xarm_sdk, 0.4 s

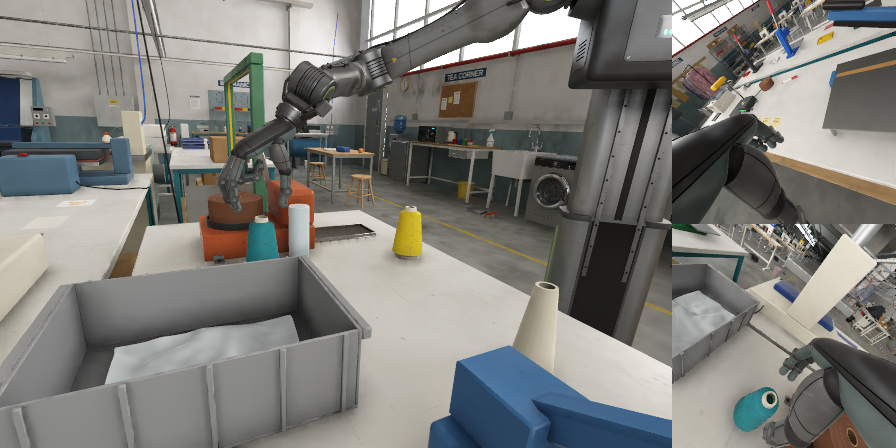R 454 -752 153, 0 0 -100, 71 -71 -1, 74, tips 18 10 148, 28 101 149, 8 101 149, -12 48 79, -26 46 71. L 729 265 231, 0 0 -100, -100 0 0, 114, tips 18 13 147, 25 -124 148, 5 -124 149, -15 -125 145, -33 -123 122. Camera 1019 -375 303, -90 -34 -28, -37 93 3
right.set_servo_cartesian([454.4, -752.4, 152.8, -179.7, -0.1, 45.0])
right.set_gripper_position(548)
right.move_thumb(17.9, 10.0, 148.4)
right.move_index(28.3, 101.5, 149.3)
right.move_middle(7.6, 101.3, 149.3)
right.move_ring(-11.7, 48.3, 78.8)
right.move_little(-25.6, 46.5, 71.0)
left.set_servo_cartesian([728.9, 264.7, 230.7, 179.9, 0.1, -90.0])
left.set_gripper_position(850)
left.move_thumb(17.9, 12.6, 147.0)
left.move_index(25.1, -124.1, 148.4)
left.move_middle(4.8, -124.5, 149.1)
left.move_ring(-14.9, -125.3, 144.6)
left.move_little(-33.4, -122.9, 122.4)

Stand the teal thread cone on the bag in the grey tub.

right.set_servo_cartesian([454.3, -747.9, 92.7, -180.1, -0.2, 45.0])
right.set_gripper_position(549)
right.move_thumb(18.0, 9.8, 148.4)
right.move_index(27.8, 101.7, 149.3)
right.move_middle(7.5, 101.5, 149.3)
right.move_ring(-11.7, 48.3, 78.9)
right.move_little(-25.4, 46.3, 71.3)
left.set_servo_cartesian([729.1, 264.8, 230.5, 179.9, 0.1, -90.0])
